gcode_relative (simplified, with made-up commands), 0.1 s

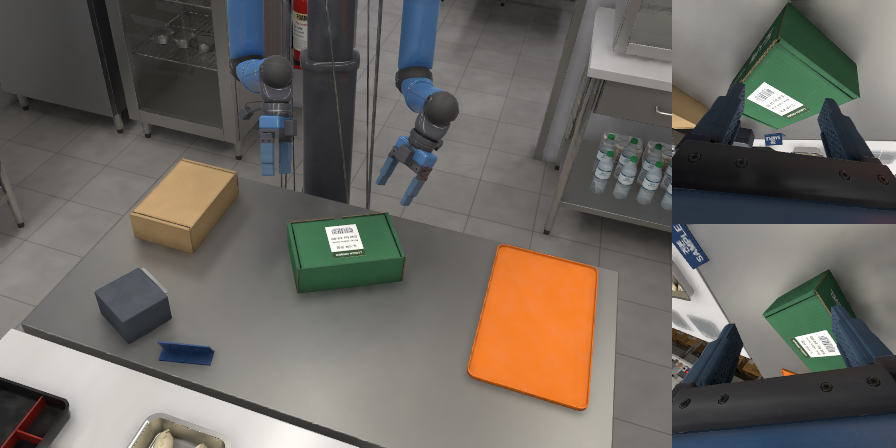R 423 -150 213, 55 -1 -84, -78 35 -52, 94. L 446 127 166, 23 -43 -87, 82 56 -6, 78. Base. Camera 1646 -105 1111, -75 6 -66, 5 100 3

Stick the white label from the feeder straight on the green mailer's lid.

T2 G91 G1 X-0.4 Y1.8 Z1.0 A0.1 B0.1 C0.3 S94.0
